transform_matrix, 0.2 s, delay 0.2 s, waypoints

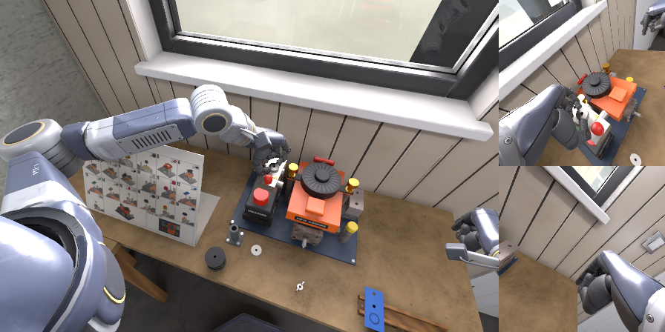R 483 -365 189, 41 -6 -91, 91 -10 41, 0, tips 21 44 80, 17 48 125, 6 44 74, -10 40 66, -22 38 60. L 467 85 251, -11 -19 -98, -85 52 -1, 10, tips 17 -30 107, 18 -64 108, 6 -45 63, -10 -43 56, -22 -42 51. Base. Camera 106 24 689, 61 21 -76, 32 -95 0
right matrix: 0.116 0.906 0.407 0.483 0.993 -0.100 -0.061 -0.365 -0.015 0.411 -0.911 0.189; gripper: 0.000; thumb: 0.021 0.044 0.080; index: 0.017 0.048 0.125; middle: 0.006 0.044 0.074; ring: -0.010 0.040 0.066; little: -0.022 0.038 0.060
left matrix: -0.509 -0.854 -0.108 0.467 -0.832 0.520 -0.192 0.085 0.220 -0.008 -0.975 0.251; gripper: 0.010; thumb: 0.017 -0.030 0.107; index: 0.018 -0.064 0.108; middle: 0.006 -0.045 0.063; ring: -0.010 -0.043 0.056; little: -0.022 -0.042 0.051
base: 0.000 0.000 0.000

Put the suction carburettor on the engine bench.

right matrix: 0.116 0.906 0.407 0.483 0.993 -0.100 -0.061 -0.365 -0.015 0.411 -0.911 0.188; middle: 0.006 0.044 0.075; little: -0.022 0.038 0.061
left matrix: -0.507 -0.856 -0.099 0.385 -0.839 0.516 -0.170 0.053 0.197 -0.003 -0.980 0.223; gripper: 0.000; thumb: 0.018 -0.041 0.102; index: 0.020 -0.055 0.104; little: -0.021 -0.042 0.051
